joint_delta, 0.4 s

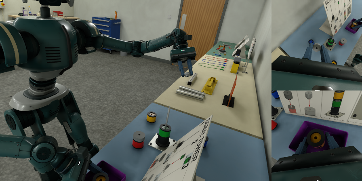R joints 30 62 -56 107 -141 29 26, 517 -246 26, 69 36 -63, 46 -89 0, 58. L joints 71 46 -45 79 -90 73 136, 623 239 296, 48 -57 -67, -86 -45 -24, 27. Torso joints 413. Base. Camera 753 -576 549, -38 83 -42, 89 46 10

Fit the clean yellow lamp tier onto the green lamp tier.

R515522510539523528501506 L500500500500500500500490 B500500500
